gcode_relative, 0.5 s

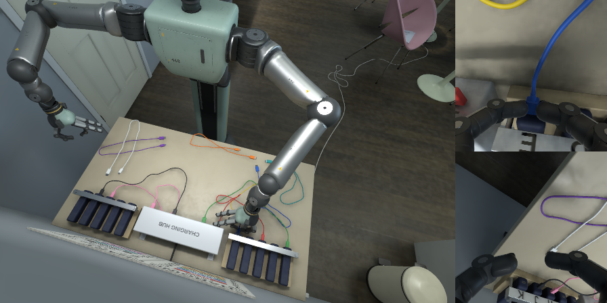R 464 -435 139, 19 16 -97, -65 76 0, 26, tips 0 -23 129, 23 101 130, 0 21 130, -23 103 129. L 636 360 40, 41 -13 -90, 6 99 -12, 7, tips 0 14 130, 23 -103 128, 0 -11 131, -23 -103 129. Base. Camera 769 305 966, -46 -8 -89, -26 96 5

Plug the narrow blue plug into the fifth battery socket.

T1 G91 G1 X0.4 Y0.0 Z-0.2 A0.0 B0.0 C0.0 S25.3
T2 G91 G1 X-3.2 Y0.5 Z-0.4 A0.0 B0.0 C0.0 S0.0
M100 (base) 0.3 0.0 0.0
